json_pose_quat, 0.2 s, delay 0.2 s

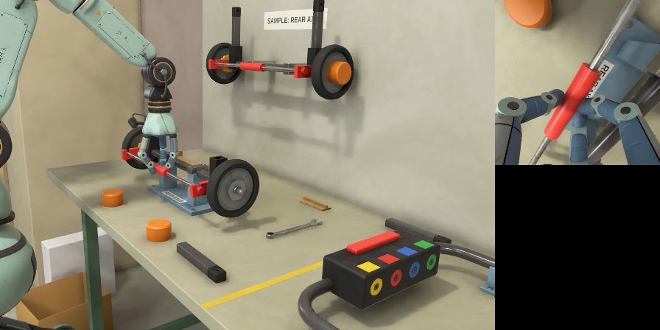R 369 -52 101, 1 -2 -100, 100 -1 1, 11, tips 0 -26 147, 6 5 142, -3 5 145. Base. Camera -140 -1135 422, 57 78 -25, 81 -58 2
{"arm": {"position": [0.369, -0.052, 0.101], "rotation": [0.011, 0.711, 0.703, -0.006], "gripper": 0.011, "thumb": [0.000, -0.026, 0.147], "index": [0.006, 0.005, 0.142], "middle": [-0.003, 0.005, 0.145]}, "base": [0.000, 0.000, 0.000]}

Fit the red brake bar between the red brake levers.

{"arm": {"gripper": 0.002, "thumb": [0.000, -0.018, 0.144], "index": [0.000, 0.001, 0.138], "middle": [0.004, -0.002, 0.140]}}
